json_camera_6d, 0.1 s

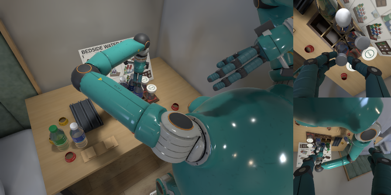R 186 -66 416, -69 41 60, -44 42 -80, 126, tips 0 -75 146, 12 74 147, -12 74 147. L -41 -83 873, -8 66 75, 21 -72 66, 24, tips 0 21 145, 12 -20 146, -12 -21 147. Base. Camera 775, 9 -66 -75
{"right": {"position": [0.186, -0.066, 0.416], "rotation": [0.578, 0.809, 0.108, -0.437, 0.419, -0.796], "gripper": 0.126, "thumb": [0.000, -0.075, 0.146], "index": [0.012, 0.074, 0.147], "middle": [-0.012, 0.074, 0.147]}, "left": {"position": [-0.041, -0.083, 0.873], "rotation": [-0.975, -0.209, 0.074, 0.206, -0.723, 0.659], "gripper": 0.024, "thumb": [0.000, 0.021, 0.145], "index": [0.012, -0.020, 0.146], "middle": [-0.012, -0.021, 0.147]}, "base": [0.000, 0.000, 0.000]}

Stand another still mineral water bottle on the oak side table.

{"right": {"position": [0.186, -0.066, 0.415], "rotation": [0.578, 0.809, 0.108, -0.437, 0.419, -0.796], "gripper": 0.126, "thumb": [0.000, -0.075, 0.146], "index": [0.012, 0.074, 0.147], "middle": [-0.012, 0.074, 0.147]}, "left": {"position": [-0.041, -0.085, 0.872], "rotation": [-0.975, -0.209, 0.074, 0.205, -0.723, 0.659], "gripper": 0.005, "thumb": [0.000, 0.005, 0.139], "index": [0.012, -0.007, 0.143], "middle": [-0.012, -0.006, 0.142]}, "base": [0.000, 0.000, 0.000]}
